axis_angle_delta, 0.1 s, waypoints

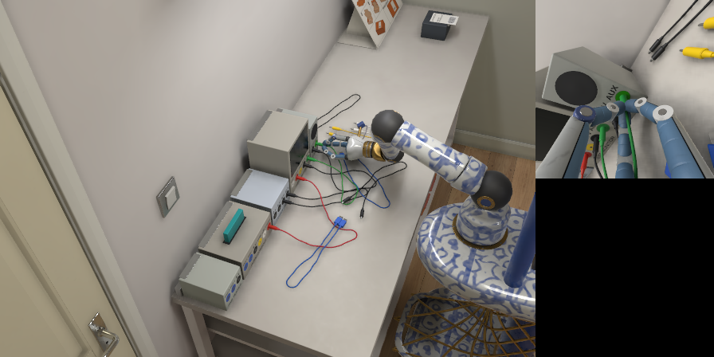R 641 -224 869, 99 1 -17, -17 0 -99, 2, tips 0 -7 145, 8 4 145, -9 5 146. Base. Camera 68 1230 2287, 35 -61 -71, -90 -43 -8

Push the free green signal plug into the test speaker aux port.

position: 1.2 0.1 0.0; rotation: -0.69 0.63 0.36 0.6; gripper: 0.0; thumb: 0.0 0.2 0.0; index: -0.8 -0.4 -0.4; middle: 0.8 -0.5 -0.5
base: 0.0 0.0 0.0
